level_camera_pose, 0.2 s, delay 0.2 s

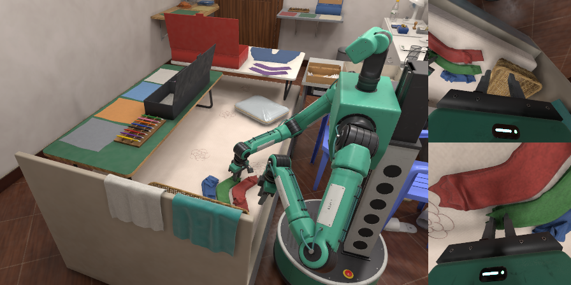R 125 1133 1280, -10 99 9, -74 -1 -68, 18. L 205 958 951, -26 97 4, -10 1 -100, 40. Base. Camera 1150, 0 57 82, 100 0 0
R531783570490599509426499432018 L551739488474597504490501400040 B500500500

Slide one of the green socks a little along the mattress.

R531784569490599510426499432012
